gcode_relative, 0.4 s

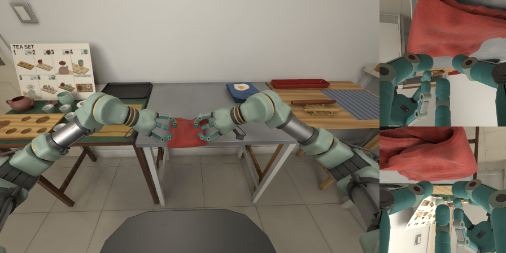R 541 -57 84, 34 67 -66, -71 64 29, 25, tips 0 -21 147, 17 10 146, -18 10 147. L 543 62 85, 34 -67 -66, 71 64 -29, 26, tips 0 21 146, 18 -10 146, -18 -10 146. Base. Camera 110 -2 486, 75 -2 -67, -3 -100 0

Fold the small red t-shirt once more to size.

T1 G91 G1 X-15.1 Y0.4 Z-3.5 A0.1 B-7.4 C0.0 S37.7
T1 M100 (thumb) 0.0 -5.7 0.0
T1 M100 (index) 4.9 2.6 0.0
T1 M100 (middle) -4.9 3.2 0.0
T2 G91 G1 X-15.9 Y-0.5 Z-3.4 A0.0 B-7.4 C0.1 S38.4
T2 M100 (thumb) 0.0 5.5 0.0
T2 M100 (index) 5.2 -2.3 0.0
T2 M100 (middle) -4.3 -3.3 0.0
